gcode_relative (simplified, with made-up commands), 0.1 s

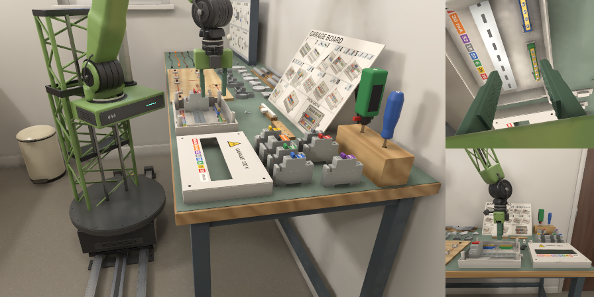R 668 17 94, -1 0 -100, 64 76 0, 55. Base. Camera 1290 -700 377, -57 69 -45, 78 63 0

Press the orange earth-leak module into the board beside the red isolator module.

G91 G1 X26.6 Y-9.6 Z-0.1 A0.0 B-0.1 C-0.1 S55.3
